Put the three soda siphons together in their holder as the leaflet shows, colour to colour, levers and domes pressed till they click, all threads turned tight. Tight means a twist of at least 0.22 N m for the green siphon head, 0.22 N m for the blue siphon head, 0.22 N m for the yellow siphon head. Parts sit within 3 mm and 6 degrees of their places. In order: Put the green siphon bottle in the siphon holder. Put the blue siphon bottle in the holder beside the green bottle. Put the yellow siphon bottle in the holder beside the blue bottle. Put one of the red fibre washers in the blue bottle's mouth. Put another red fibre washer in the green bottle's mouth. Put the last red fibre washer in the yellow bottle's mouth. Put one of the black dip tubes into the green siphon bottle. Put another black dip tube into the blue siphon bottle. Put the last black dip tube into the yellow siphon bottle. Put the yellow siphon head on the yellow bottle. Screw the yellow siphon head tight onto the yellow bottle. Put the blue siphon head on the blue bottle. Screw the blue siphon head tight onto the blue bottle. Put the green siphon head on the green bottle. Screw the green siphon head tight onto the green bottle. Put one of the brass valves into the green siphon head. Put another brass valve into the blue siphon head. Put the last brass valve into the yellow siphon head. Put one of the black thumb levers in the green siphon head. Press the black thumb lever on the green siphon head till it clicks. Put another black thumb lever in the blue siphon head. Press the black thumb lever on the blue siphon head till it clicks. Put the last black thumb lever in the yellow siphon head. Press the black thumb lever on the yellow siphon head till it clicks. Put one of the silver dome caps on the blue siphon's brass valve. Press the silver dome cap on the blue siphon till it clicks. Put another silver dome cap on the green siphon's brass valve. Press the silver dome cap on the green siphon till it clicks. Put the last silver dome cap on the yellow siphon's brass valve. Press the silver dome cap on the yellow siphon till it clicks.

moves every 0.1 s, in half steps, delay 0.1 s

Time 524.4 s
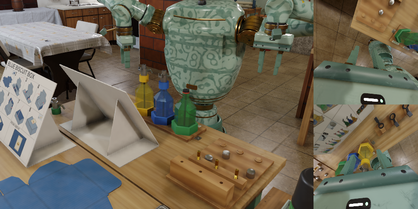C525 R461590545501600500471500596062e431518608 L592575476500600500415500552039e657537505

R400524539502532501500e474554566
R398524535502532501500e481550560
R397524529500532503500e485550551
R396524523500532503500e488548536
R394524517500532500500e493534522
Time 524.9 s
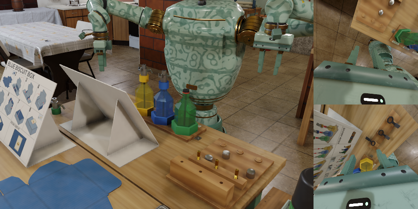C525 R435597555501600500500500600062e424532626 L592575476500600500415500552039e657537505

R391526510500532500500
R393524501500532503500
R394524492500530503500
R395524481499530502500
R398526473499530502500
